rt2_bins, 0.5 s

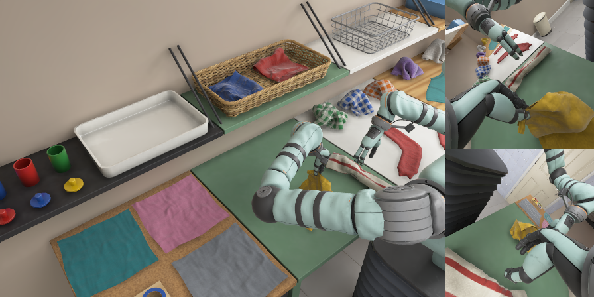R 392 -141 133, 0 0 -100, 1 100 0, 40, tips 12 13 104, 18 66 105, 3 66 105. L 454 22 123, -2 13 -99, -12 98 13, 0, tips 12 -30 106, 19 -40 105, 3 -39 106. Base. Camera -146 796 1028, 64 -42 -65, -58 -81 -4

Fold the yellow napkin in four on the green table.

0 128 128 128 128 128 128 129 128 128 128 128 128 128 128 128 128 128 107 127 134 128 126 255 128 128 128 128 128 128 128 128 128 128 128 128
